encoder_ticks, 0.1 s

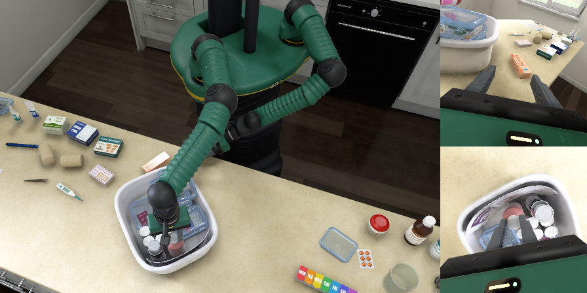R joints 17 73 -62 56 60 78 131, 498 -585 129, 0 0 -100, -29 -96 0, 26. L joints -14 89 53 103 124 21 -36, 206 -375 71, -24 -91 -34, -97 25 0, 75. Torso joints 777. Base. Camera 963 -696 1223, -50 30 -81, 52 85 -1
2244,2881,1343,2683,2729,2933,3541,26,1893,3063,2649,3222,3456,2285,1644,75,777,0,0,2048

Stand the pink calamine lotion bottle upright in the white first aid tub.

2241,2895,1339,2688,2743,2923,3536,0,1894,3061,2650,3224,3457,2285,1644,75,776,0,0,2048
